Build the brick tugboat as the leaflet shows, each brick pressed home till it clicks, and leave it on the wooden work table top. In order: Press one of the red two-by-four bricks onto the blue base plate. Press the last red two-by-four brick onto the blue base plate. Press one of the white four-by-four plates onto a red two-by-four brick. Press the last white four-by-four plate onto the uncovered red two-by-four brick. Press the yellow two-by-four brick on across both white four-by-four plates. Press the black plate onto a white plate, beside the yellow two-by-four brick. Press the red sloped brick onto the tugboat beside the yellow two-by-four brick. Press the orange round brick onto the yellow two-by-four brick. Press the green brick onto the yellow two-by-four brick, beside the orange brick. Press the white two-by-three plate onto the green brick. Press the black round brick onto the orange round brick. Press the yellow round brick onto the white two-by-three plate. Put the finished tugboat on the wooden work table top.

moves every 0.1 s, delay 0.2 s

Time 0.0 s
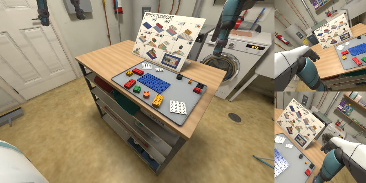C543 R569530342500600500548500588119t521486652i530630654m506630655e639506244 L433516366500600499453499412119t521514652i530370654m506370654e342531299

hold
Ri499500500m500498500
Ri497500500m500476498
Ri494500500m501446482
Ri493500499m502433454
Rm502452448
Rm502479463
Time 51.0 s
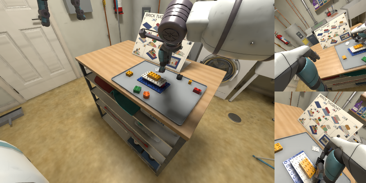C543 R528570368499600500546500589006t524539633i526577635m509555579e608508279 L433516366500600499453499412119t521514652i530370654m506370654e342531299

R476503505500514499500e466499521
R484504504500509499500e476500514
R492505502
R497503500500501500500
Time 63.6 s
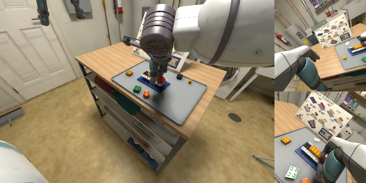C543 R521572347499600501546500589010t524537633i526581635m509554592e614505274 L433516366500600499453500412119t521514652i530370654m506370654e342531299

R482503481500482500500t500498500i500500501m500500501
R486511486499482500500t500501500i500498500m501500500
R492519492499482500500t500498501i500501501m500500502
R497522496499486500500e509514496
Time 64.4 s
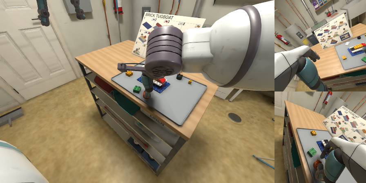C543 R511581337501600500502500600009t524537633i526579635m509554593e619511271 L433516366500600499453500412119t521514652i530370654m506370654e342531299

R500500500500500500500
hold
R500502499
R500504498500501500500
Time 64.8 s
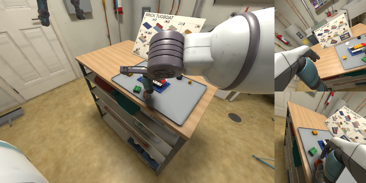C543 R511581337500600500501500600009t524537633i526579635m509554593e619512271 L433516366500600499453499412119t521514652i530370654m506370654e342531299

R500505499
R500506500
R500505500
R500504500
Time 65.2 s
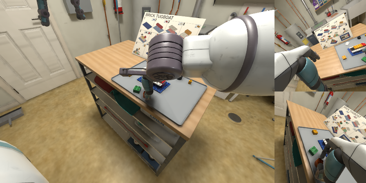C543 R511583336500600500502500600009t524537633i526579635m509554593e620513271 L433516366500600499453500412119t521514652i530370654m506370654e342531299

hold
hold
hold
Rt500504500i500497500
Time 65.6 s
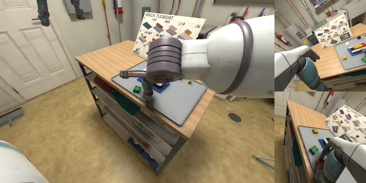C543 R511584336500600500502500600009t524537633i526579635m509554593e620514271 L433516366500600499453500412119t521514652i530370654m506370654e342531299

Rt500505500i500495500
Ri500501500
Rt500499500i500499500
Rt501502499i501497499m500500499
Rt501504498i501493498m500500496
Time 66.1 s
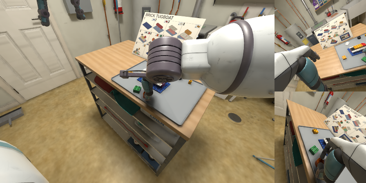C543 R511584336500600500502500600005t524540633i526578635m509554593e620514271 L433516366500600499453500412119t521514652i530370654m506370654e342531299

Rt501507497i501492497
Rm500500496
R499496500t501508496i502492496m500500496
R499489500500501500500m500500496
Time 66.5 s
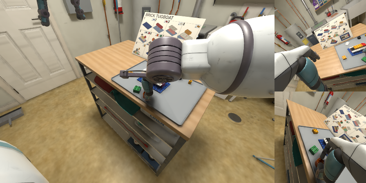C543 R511584336500600500502500600005t524540633i526577635m509554589e620514271 L433516366500600499453499412119t521514652i530370654m506370654e342531299

R500480501500506500500m500500496e495483500
R501473503500512500500m500500496e489477503
R502470509500517500500e486478506
R504472516500518500500i501491496m500500496e484482508
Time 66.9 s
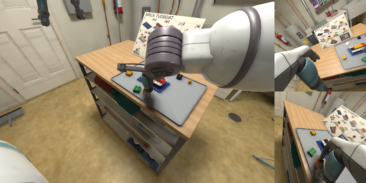C543 R511576337500600500511500599005t524540633i527577635m509554583e617508271 L433516366500600499453499412119t521514652i530370654m506370654e342531299

R507478524500519499500e481485511
R508487530499519499500e479487513
R508493533500518499500m500502498
R509498533500518499500
